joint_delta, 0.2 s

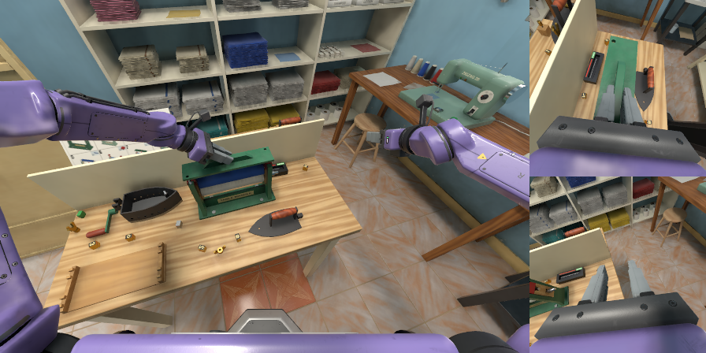R joints 135 79 48 115 51 48 30, 604 -349 324, 82 9 -57, 11 -99 0, 38. L joints 140 18 12 96 50 -47 87, 577 122 259, 21 -69 -69, -96 -30 0, 16. Torso joints 833. Base. Head 0 50. Camera 128 0 704, 64 0 -77, 0 -100 0

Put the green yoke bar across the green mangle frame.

R501501500501499501500500 L491506503498500498492485 B500500500
